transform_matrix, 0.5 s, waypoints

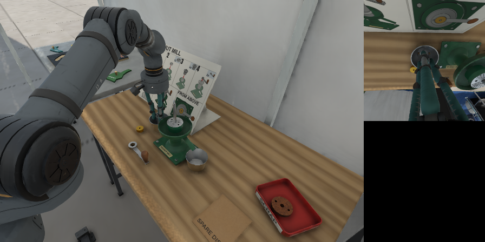R 597 237 64, 0 0 -100, 71 -71 0, 25. Base. Camera 252 -338 573, 49 60 -63, 77 -64 -1
matrix: 0.706 0.708 0.000 0.597 0.708 -0.706 0.003 0.237 0.003 -0.002 -1.000 0.064; gripper: 0.025
base: 0.000 0.000 0.000

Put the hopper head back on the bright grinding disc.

matrix: 0.706 0.708 0.000 0.595 0.708 -0.706 0.004 0.221 0.003 -0.003 -1.000 0.220; gripper: 0.016
